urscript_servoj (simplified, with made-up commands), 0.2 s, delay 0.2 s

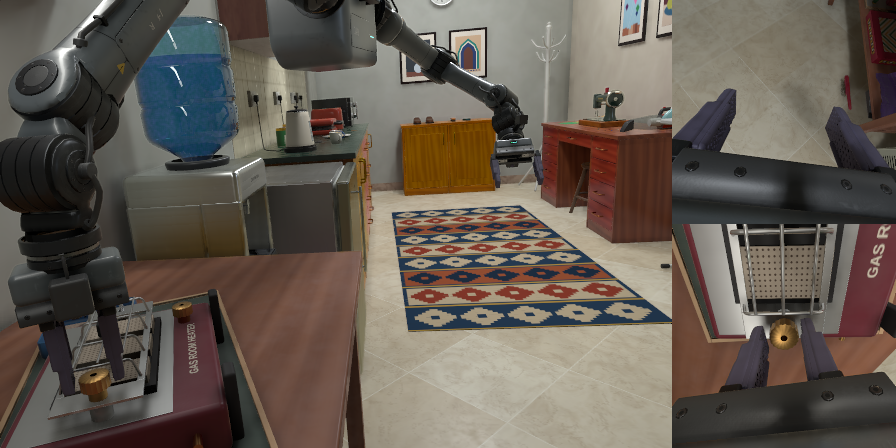R joints -35 91 -68 50 17 39 144, 2 -840 124, 0 0 -100, 68 73 0, 35. L joints 44 55 -78 98 -33 9 -143, 443 139 140, 14 -73 -67, -99 -17 -3, 94. Torso joints 529. Base. Camera 403 -1167 378, -33 91 -25, 94 32 -8
right: servoj([-0.6107, 1.5842, -1.1900, 0.8810, 0.2982, 0.6803, 2.5166])
right: rq_move(159)
left: servoj([0.7752, 0.9560, -1.3657, 1.7050, -0.5827, 0.1508, -2.4951])
left: rq_move(0)
set_torso([0.529])
set_base([0.000, 0.000, 0.0000])

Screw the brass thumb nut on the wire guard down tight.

right: servoj([-0.6056, 1.5801, -1.1836, 0.8797, 0.2825, 0.6793, 2.5045])
right: rq_move(178)
